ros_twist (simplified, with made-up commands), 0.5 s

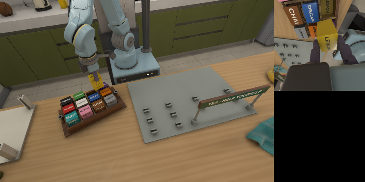R 403 -179 161, -1 0 -100, -93 -38 1, 37. Base. Camera 899 -95 555, -68 12 -72, 24 97 -6

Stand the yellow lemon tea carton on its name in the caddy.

twist: {linear: {x: -0.004, y: -0.073, z: -0.051}, angular: {x: 0.00, y: -0.01, z: -0.15}}
gripper: {position: 0.034}
cmd_vel: {linear: {x: 0.000, y: 0.000}, angular: {z: 0.000}}
